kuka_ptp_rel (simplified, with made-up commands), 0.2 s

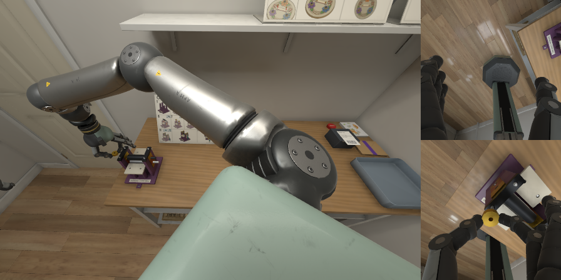R joints 107 5 -126 59 -70 31 -117, 665 -111 203, 0 -3 -100, -16 -99 3, 19, tips 0 -19 145, 23 78 145, 0 17 146, -23 78 145. L joints 133 21 -130 84 -73 41 -125, 594 194 372, 0 0 -100, 0 -100 0, 126, tips 0 76 145, 23 -74 147, 0 -74 147, -23 -74 147. Torso joints 819. Base. Head -54 48. Camera 104 -62 703, 39 -54 -74, -81 -59 0

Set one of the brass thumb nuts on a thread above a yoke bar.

R: PTP_REL {A1 -0.06, A2 -0.20, A3 -0.09, A4 -0.26, A5 -0.01, A6 0.12, A7 -0.06}
R: GRIP(4.0)
R: SET_thumb({thumb_x 0.0, thumb_y -7.4, thumb_z 2.8})
R: SET_middle({middle_x 0.0, middle_y 9.0, middle_z 4.0})
L: PTP_REL {A1 -0.05, A2 0.03, A3 -0.08, A4 -0.11, A5 0.03, A6 0.03, A7 -0.13}
